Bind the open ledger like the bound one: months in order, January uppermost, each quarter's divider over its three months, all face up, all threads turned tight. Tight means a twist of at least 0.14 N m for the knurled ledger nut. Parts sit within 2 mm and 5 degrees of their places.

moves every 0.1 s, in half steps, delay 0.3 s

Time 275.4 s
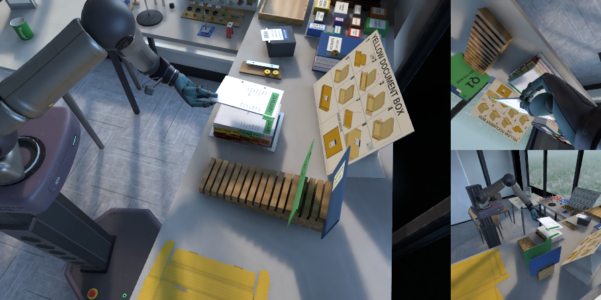C558 R487677414597489479508599488000t514540624i523553625m507554625r491541558l480538554e440586379

R499498494
hold
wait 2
R500516493500496500500
R501534491502492501500
R502546489502492501500
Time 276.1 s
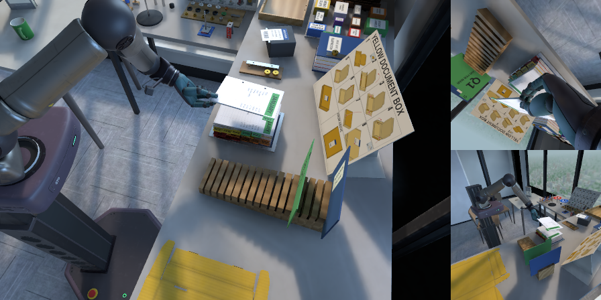C558 R487677414597489478509599488000t514540624i523553625m507554625r491541558l480538554e441586379

R500544493502494501500
R499530494
hold
hold
R498500499
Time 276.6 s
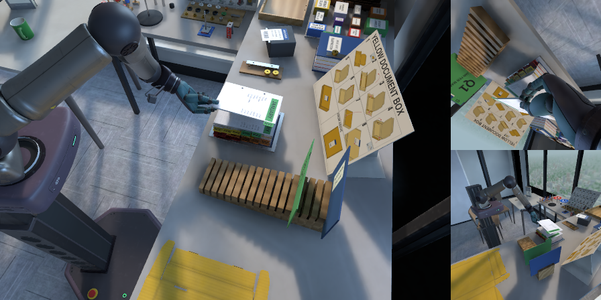C558 R488684413598490482508599489000t514540624i523553625m507554625r491541558l480538554e442589379

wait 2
R498500499
R498504499501498498500
R498508499
R497512498
R497514498
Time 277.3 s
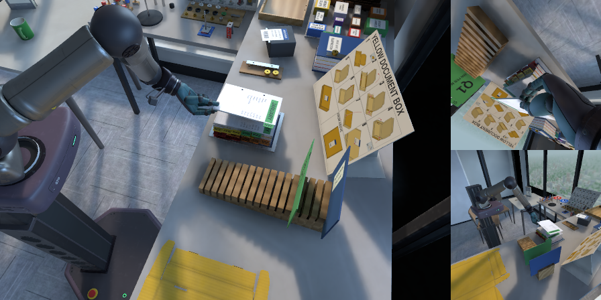C558 R488686413598490482508599489000t514540624i523553625m507554625r491541558l480538554e443591379

R497516498
R498518499498502503500
R498518499495502509500
R497516498489504521500
R497512498484506533500
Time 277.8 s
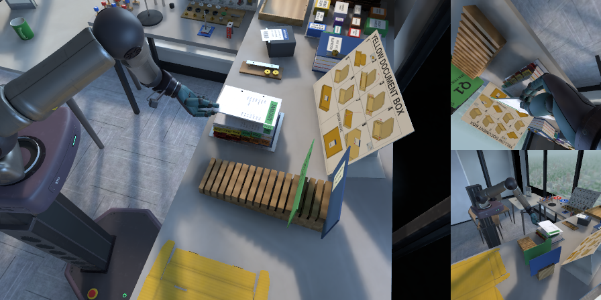C558 R488689413598490483508599489000t514540624i523553625m507554625r491541558l480538554e443593380

R497510498482508541500
R496510500480508544500
R497510501481508542500
R497508501483506539500
R497506501489504526500
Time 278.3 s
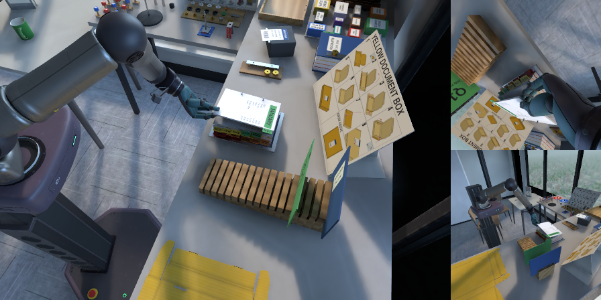C558 R488692413598501481495598483000t515540624i523554625m507554625r491541558l480538554e444594378

R497502498
R497500498499502506500
hold
hold
hold
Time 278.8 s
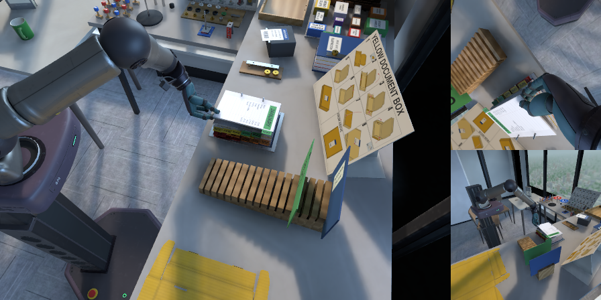C558 R488695413594524475470591473000t516541624i523556626m507553625r491541558l480538554e446596376

Rt503530485i497483493m498486493l499500500
R495494497t501511496i499494498m499495498l499500500
R488492500t500499500i501501500m499501500l501500500
R479490503t500497500i501503500m500503500l501500500
R463492507t500496499i500505499m500505499
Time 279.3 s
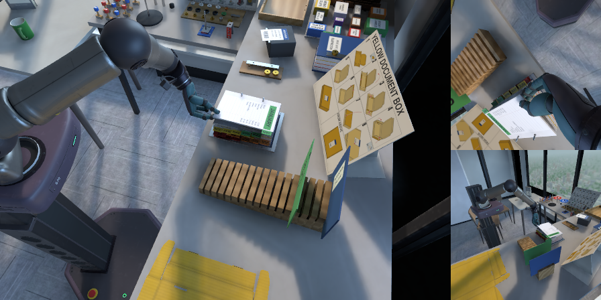C558 R488695413593525475468591473000t517541624i522557626m508554625r491541558l479538554e446596375

R452492513t499492499i500506499m500507499r500499503l500501503
R462494512t499494500i501505499r500499506
R477496507i501500500m499502501l500500502
Ri501497500l500500502
Rm500499500r500500502
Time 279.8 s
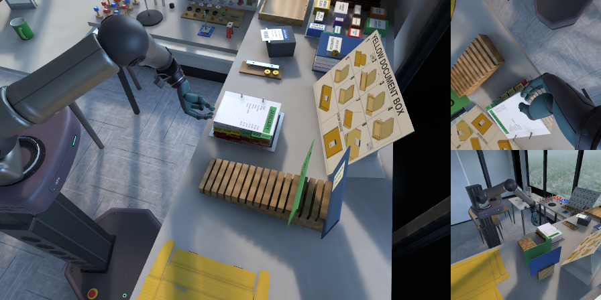C558 R482694415593525475468591473013t516534624i523563625m507561625r491540559l479538556e445595377

hold
Rr499500502l500501501
R499494497498498499500t499503500i500497500m500497500l500501501
R505472496498490496500t500507498i499497499m499496499
R512446491497480493500t500503500i500498500m500498500
R522414483496468491500t501507498i499496499m500496498r500501499l500500499
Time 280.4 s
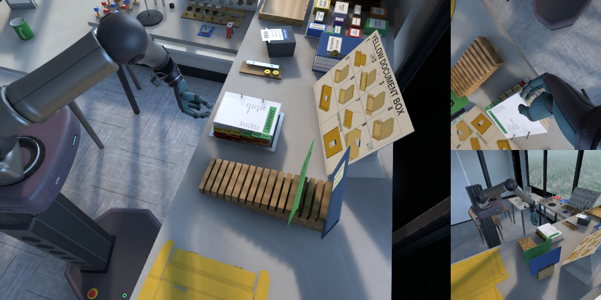C558 R480694416593525474468591473014t515532624i524561625m507561625r490540565l479539559e445595378

R531392477494458487500t500498501i500500501m500500501r500500501l501500500
R536378468492450483500t500505499i500498499m500497499r500500499l500500499
R540376459489446479500t499495502i501502501m500502501r500500501l500500501
R544376447489444477500t500497501i500501500
R546380437488444474500
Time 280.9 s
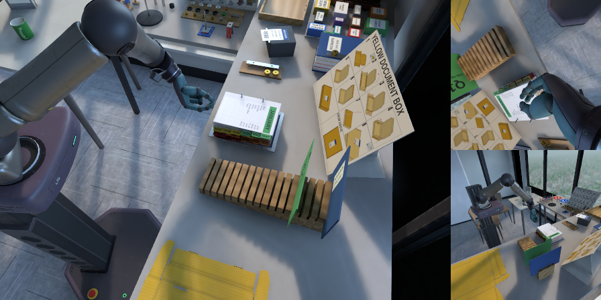C558 R485680414598519492479591465004t516538623i523558625m506557625r490540566l479539559e443584372

R550384423486446473500t500499500
R551392409484446469500
R553400396482448468500
R555412384481450467500
R555424374479454466500
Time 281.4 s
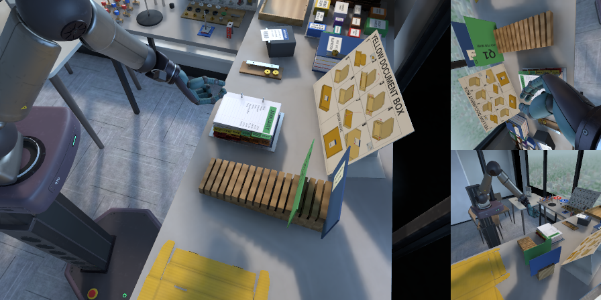C558 R495655404596503529510589456008t515535624i523558625m506558625r490540566l478539560e434562355

R555438365477456465500
R554452359475458464500
R553464354474460463500
R552478351471464463500
R550488347469466462500
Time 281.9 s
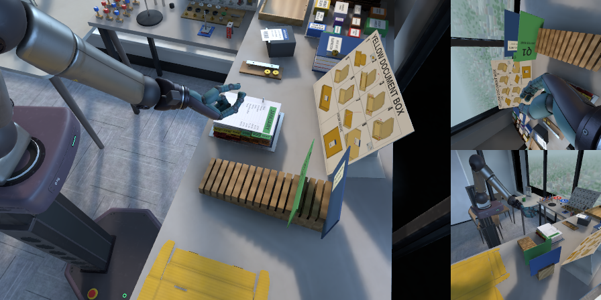C558 R506638381580488559545576453008t515535624i523558625m506558625r490540566l478539560e422551333

R550500347467468463500e505548390
R547510348466470465500e510556400
R546524350463474465500
R545534351460476466500
R545544356456478468500
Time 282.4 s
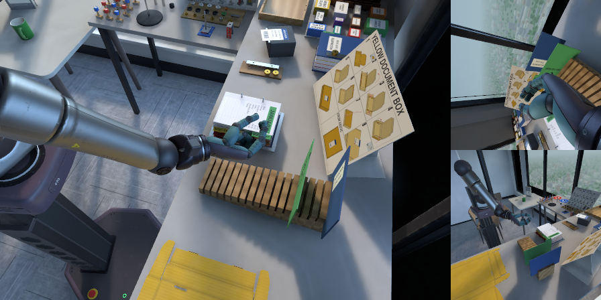C558 R517635352560485578573551454008t515535624i523558625m506558625r490540566l478539560e421556309

R543554362453480469500
R542566371453484473500
R540580382455486477500
R538596404464490482500
R535610428472494488500
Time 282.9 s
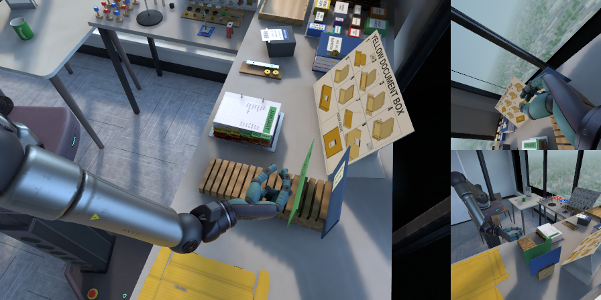C558 R526643323545498589588519457008t515535624i523558625m506558625r490540566l478539560e425570293

R531612461482496491500
R526604488
R521582508495500497500
R513558517
R507532516
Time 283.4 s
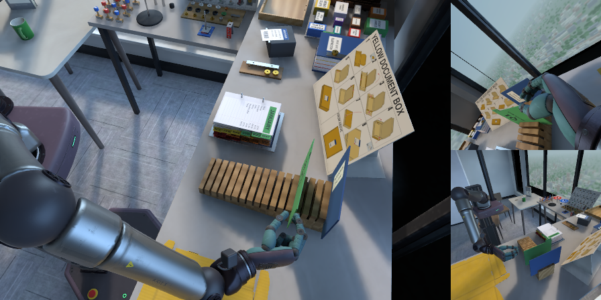C558 R534664307539513591592501460008t515535624i523558625m506558625r490540566l478539560e434590286

hold
hold
hold
hold
hold
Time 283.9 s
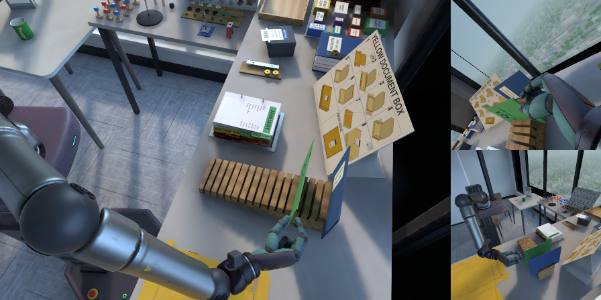C558 R536674309540514591592499460008t515535624i523558625m506558625r490540566l478539560e438600286

hold
R498498503
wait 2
R502500513
R503500521
R507500530
R509498534
R509498534
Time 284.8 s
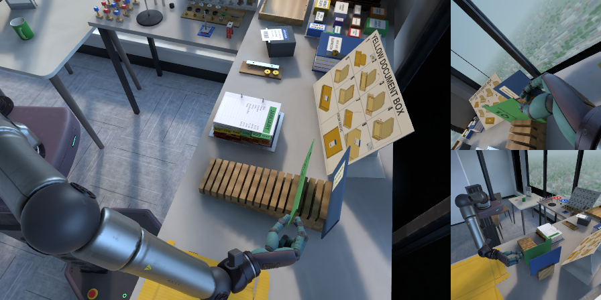C558 R537674310540514591592499460008t515535624i523558625m506558625r490540566l478539560e438600287

R506498528
R503498518
hold
hold
hold
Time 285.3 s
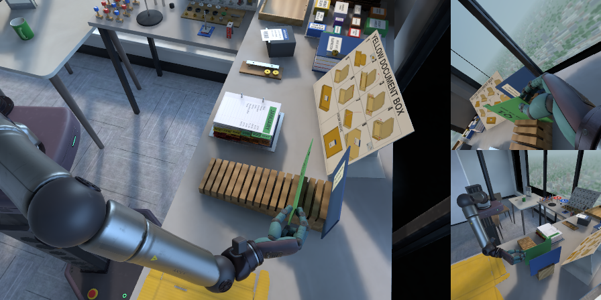C558 R539674316540514591592500460008t515535624i523558625m506558625r490540566l478539560e440600289

hold
Rt500505500i500497500m500495500
R499498502
Ri500496500m500495500
Rt500499500i500496500m500499500
Rt500499500i500496501
Rt500502499i500499500m500498499
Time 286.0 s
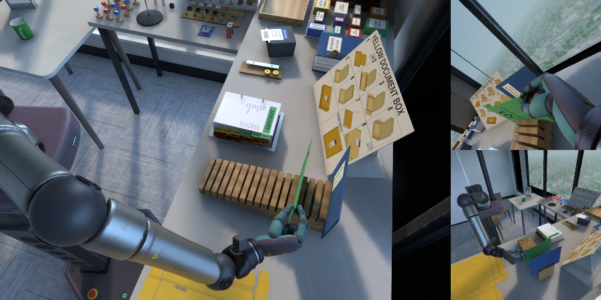C558 R539674316540514591592499460002t515538624i523556625m506555625r490540566l478539560e440600289

Rt502517494i498494497m499491496r500500498l501500498
Rt504530486i497487492m498485492r500500497
Rt505538478i496483489m498481488r500500497l501500497
Rt505536479r500500497
Rt505535480r500500497l501500497
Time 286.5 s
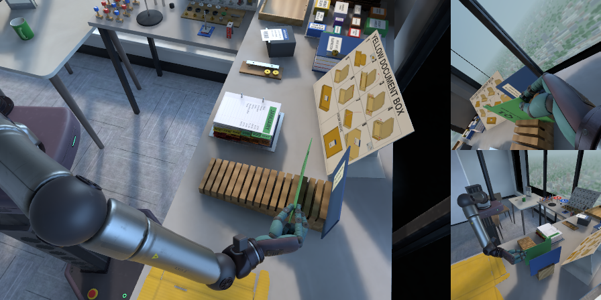C558 R539674316540514591592499460000t515539624i523552626m506553625r490540566l479539559e440600289

R496498502i495483491r500500497
Rr500500497l500500498
Rr500501497l500500498
hold
Ri494484492m498481488r500501498l500501498
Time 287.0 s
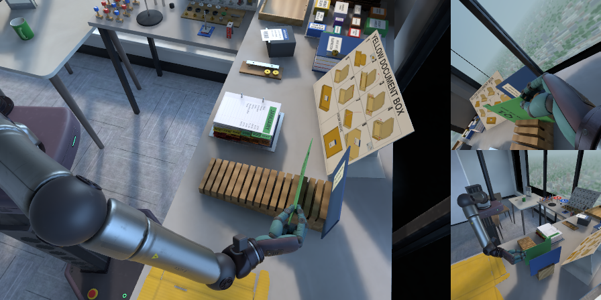C558 R539674316540514591592499460000t515541623i524553625m506553625r490540561l479539555e440600289

hold
Rl502498502
Ri493484492r500501499
hold
Rt505535480
hold
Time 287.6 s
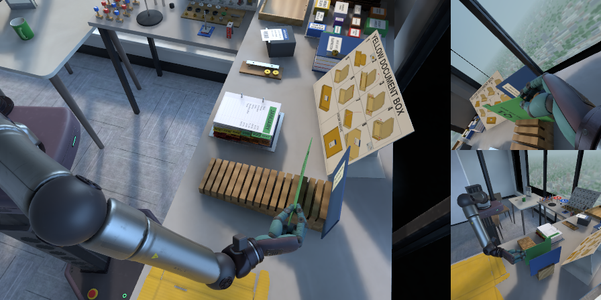C558 R539674317540514591592500460000t516541623i527552624m506553625r490541557l479539553e440600289

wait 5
R495494492
R494484487
R493462481
R490438482
R492412486
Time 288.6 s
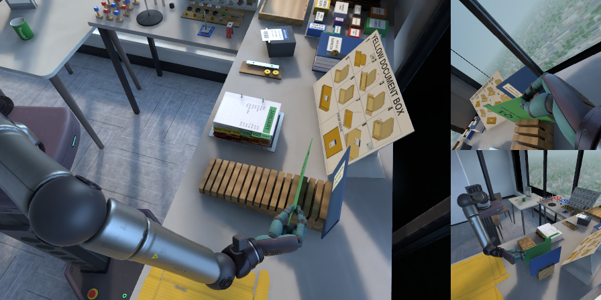C558 R539674317540514591592499460000t514541623i519553624m506553625r490542557l480538554e440600289

R494390491
R496370495
R497360501502500501500e458404519
R496356502503502502500
R496358507508502503500
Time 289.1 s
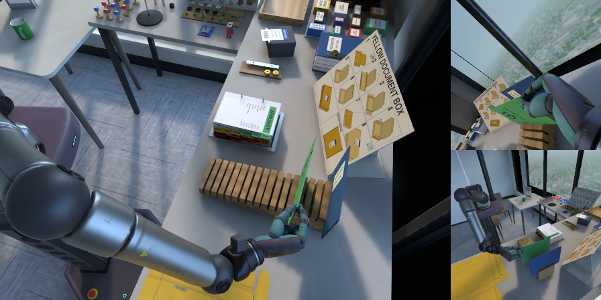C558 R538661313540514591592499460000t515541623i519553625m506552624r490542557l480538554e436590290

R494368517515506507500
R489384529523510512500
R484410544532516517500
R477436556538518519500
R471462569541520521500
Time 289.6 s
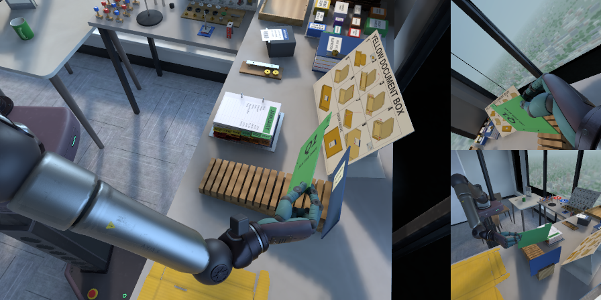C558 R538636313541512590591502459000t515541623i519554625m506551624r490542557l480538554e428571295

R466480578540520523500
R463496583539522524500
R461506586539522524500
R457514589539522524500
R456518590538522526500
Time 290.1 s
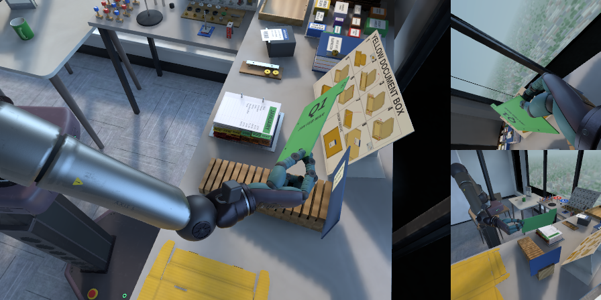C558 R534620325552496586583525451000t515541623i519554625m506551624r490542557l480538554e420558302

R456524590538524526500
R455526592538524526500
R452532593537526528500
R452536593535526527500
R451538594535528527500
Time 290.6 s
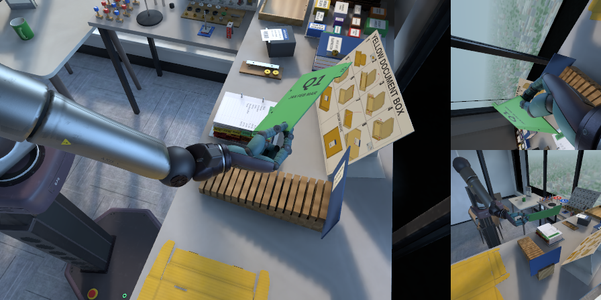C558 R527622342566484573569552449000t515541623i519554625m506551624r490542557l480538554e417552311

R450542596534528528500
R446544598533530527500
R445548600533530527500
R444554602533532527500e516504585
R443558603530532528500e521512584
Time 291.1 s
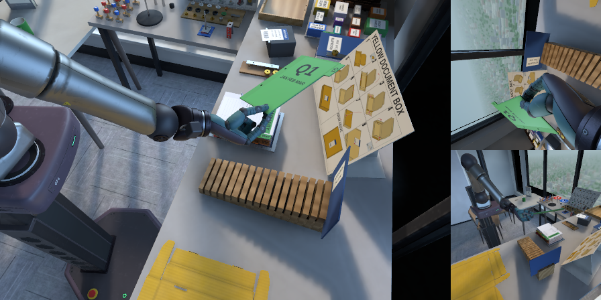C558 R519630361581481555548575455000t515541623i519554625m506551624r490542557l480538554e417548324

R442562605528534527500
R439566606528536527500
R438574608527538524500
R436580606526540523500
R434588603522540521500
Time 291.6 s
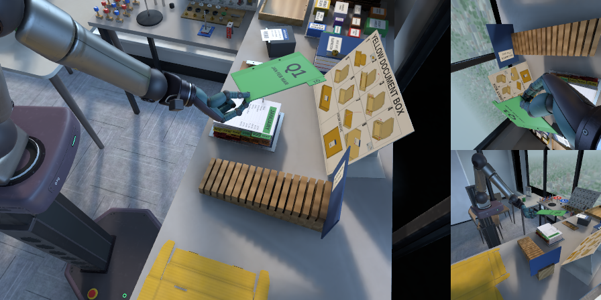C558 R509641381594488533524591465000t515541623i519554625m506551624r490542557l480538554e421549340

R434594598519540519500
R434600591517540515500
R438602581516540512500
R446596565513536510500
R454582547510528506500
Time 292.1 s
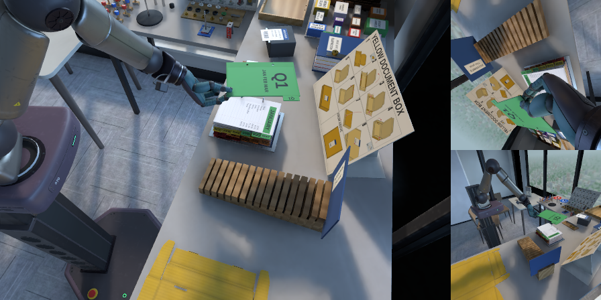C558 R497658402600500506501598478000t515541623i519554625m506551624r490542557l480538554e431561358

R470554526505518503500
hold
hold
hold
R498498499
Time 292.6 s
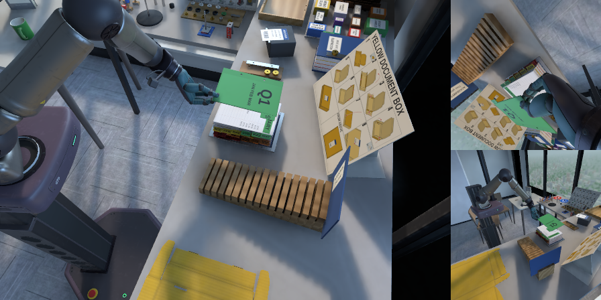C558 R488676414598507483491599487000t515541623i519554625m506551624r490542557l480538554e438577374

hold
hold
hold
hold
R499498494
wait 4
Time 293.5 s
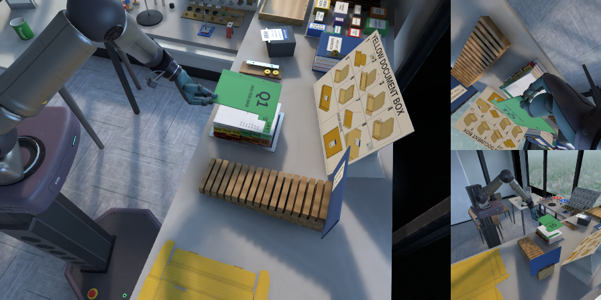C558 R487677414598507482490599488000t515541623i519554625m506551624r490542557l480538554e438578375

R499506497489502498500
R501516494477502500500
R501528494467504501500
R503532492464504501500
R501536494472502499500
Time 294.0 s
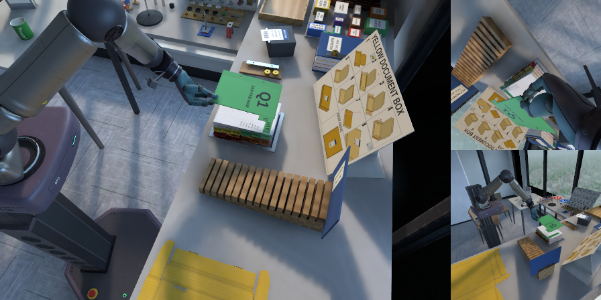C558 R487678414598506481491598485000t515541623i519554625m506551624r490542557l480538554e438579375

R500534493482502498500
R498524496
R498512496
hold
R498500499500500500500
